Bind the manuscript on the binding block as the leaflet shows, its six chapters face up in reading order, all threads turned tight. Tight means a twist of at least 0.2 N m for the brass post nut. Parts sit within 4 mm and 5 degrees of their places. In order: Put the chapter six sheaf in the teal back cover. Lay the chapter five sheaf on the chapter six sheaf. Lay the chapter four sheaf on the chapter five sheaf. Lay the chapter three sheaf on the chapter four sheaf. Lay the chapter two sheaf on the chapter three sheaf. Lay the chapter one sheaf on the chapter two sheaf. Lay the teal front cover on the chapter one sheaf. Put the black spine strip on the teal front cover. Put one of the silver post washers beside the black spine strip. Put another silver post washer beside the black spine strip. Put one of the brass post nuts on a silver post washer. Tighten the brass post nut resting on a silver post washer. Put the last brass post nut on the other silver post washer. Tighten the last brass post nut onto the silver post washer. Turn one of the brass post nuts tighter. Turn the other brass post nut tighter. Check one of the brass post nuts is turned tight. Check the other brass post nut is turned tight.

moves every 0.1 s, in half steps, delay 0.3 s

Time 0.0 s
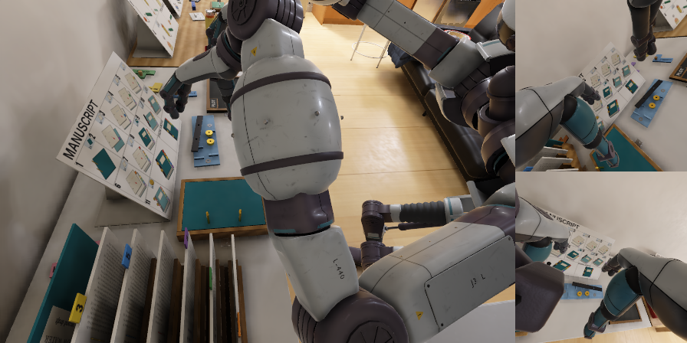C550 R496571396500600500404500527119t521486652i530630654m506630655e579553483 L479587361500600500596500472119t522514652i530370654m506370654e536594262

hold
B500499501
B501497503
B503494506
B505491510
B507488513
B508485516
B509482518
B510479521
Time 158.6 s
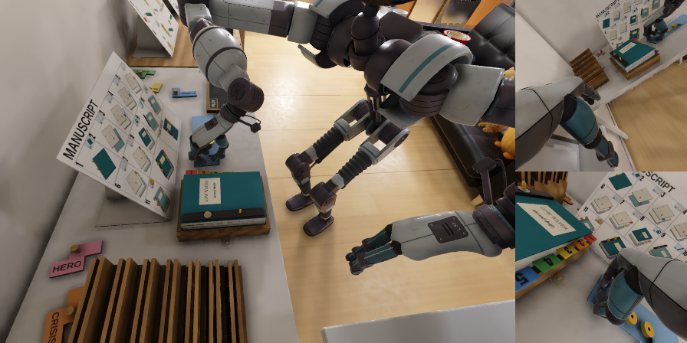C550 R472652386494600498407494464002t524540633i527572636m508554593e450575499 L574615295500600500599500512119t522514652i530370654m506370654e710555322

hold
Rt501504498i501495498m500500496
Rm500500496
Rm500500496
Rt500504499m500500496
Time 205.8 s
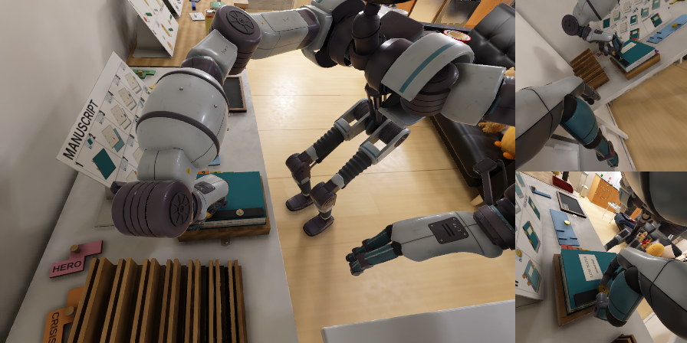C550 R481632324501600503563497578009t523536633i527575635m509556579e487566405 L574615295500600500599500512119t522514652i530370654m506370654e710554322

R497504503496602499500
R497502503495602497500
R497502503495600497500
R497502503493588498500
R497502503494574500500e472454588
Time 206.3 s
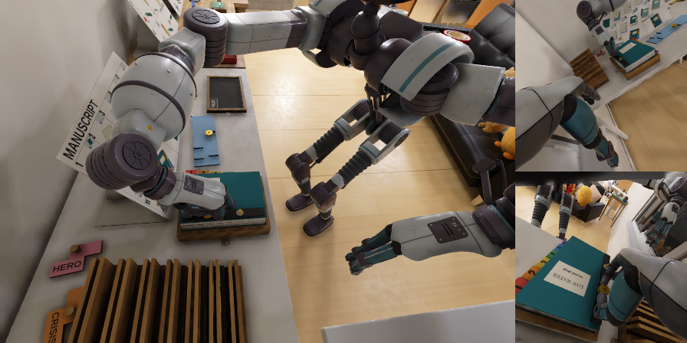C550 R481633324502600502600498494008t522537633i527575635m509556579e468572429 L574615295500600500599500512119t522514652i530370654m506370654e710554322

R497502503494558500500
R499502502496542499500
R499502502496524499500
R499502502496508499500t504512495i502490495
hold
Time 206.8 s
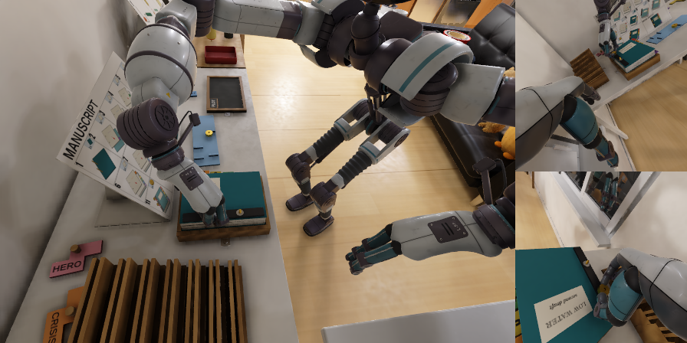C550 R481633324502600499566498425008t523537633i527575635m509556579e458560453 L574615295500600500599500512119t522514652i530370654m506370654e710554322

hold
R499502502498498501500t502506498i501494498
R499502502499494502500t499500500i500499500
R499502502501488502500t500499500i499500500
R501502502500478500500t500499500
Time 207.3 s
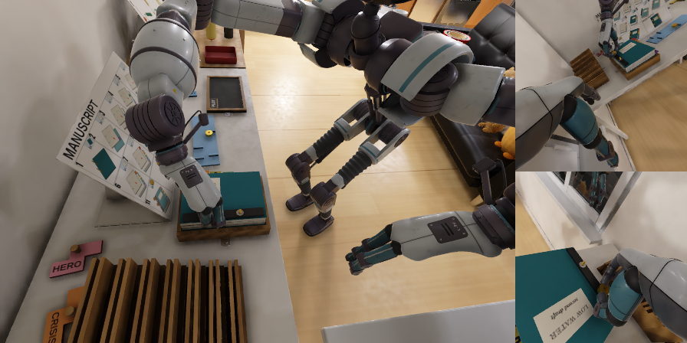C550 R481633324503600497561496421008t523538632i527576635m509556579e458559454 L574615295500600500599500512119t522514652i530370654m506370654e710554322

R501504502500460500500t500499500i500500499
R501504502500442500500t500498500
R500502500500420500500t500494500i500504499m500500501
R500500500500402500500t501494500i499507500m500499506
R502502499502394501500t501497500i499507500m500498509
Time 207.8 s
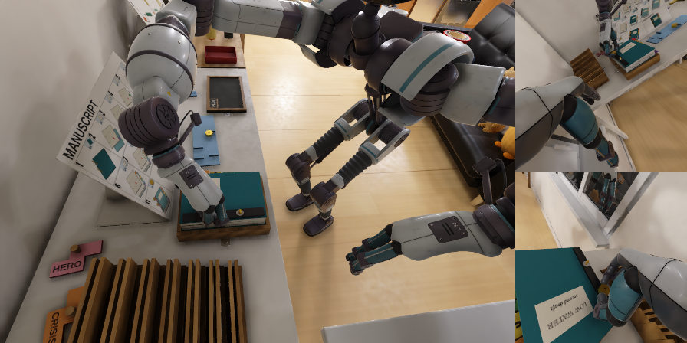C550 R481633324503600498574496433011t523536633i526578636m509556579e458564451 L574615295500600500599500512119t522514652i530370654m506370654e710554322

R504500499502392501500t501501500i499503500m500498509
R504498499502392501500m500500507
R504498501503396503500i500499500m500501505
R504498501504406505500e572476414
R502498499504416505500m500500502e569442431
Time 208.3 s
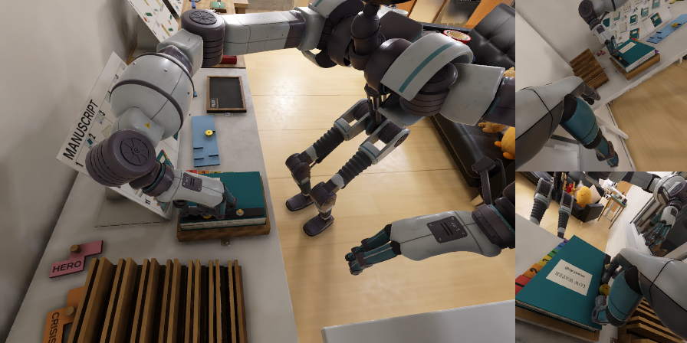C550 R481633325505600499599496514018t524531633i525585635m509554587e470574425 L574615295500600500599500512119t522514652i530370654m506370654e710554322

R500496500504418505500e569420444
R500496500501412504500e560422457
R498496501501402504500
R497498503501396504500e507464502
R497500503501394504500e476490524
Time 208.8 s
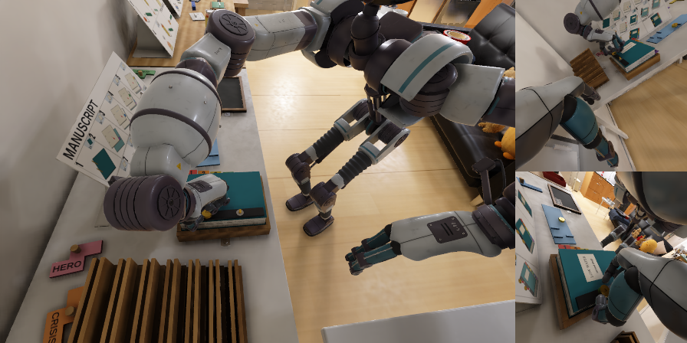C550 R481633325503600502554497584017t524532633i525585635m509554592e488565405 L574615295500600500599500512119t522514652i530370654m506370654e710554322

R496500501501392502500e455506538
R498500499501392502500e445518552 Le498498501
R499500498499394502500t500501500e439522562
R498500501497394503500e434516574
R498496499496392501500e448472576
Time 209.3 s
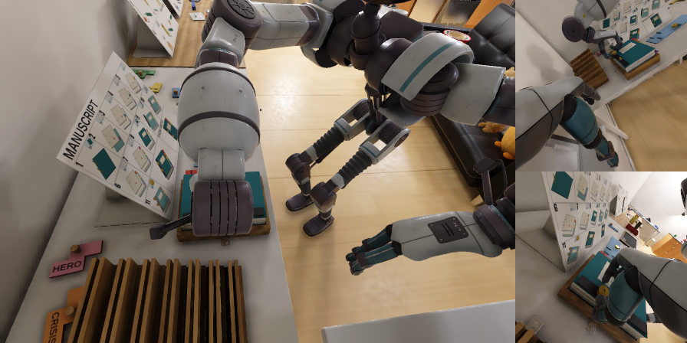C550 R480633326500600504463497593017t524532633i525585635m509554593e487558407 L574615295500600500599500512119t522514652i530370654m506370654e710554322

R498500499498392501500e454444585
R499496498498392501500e448466593
R500498500498392499500
R498500499498392499500
R498500499496396499500
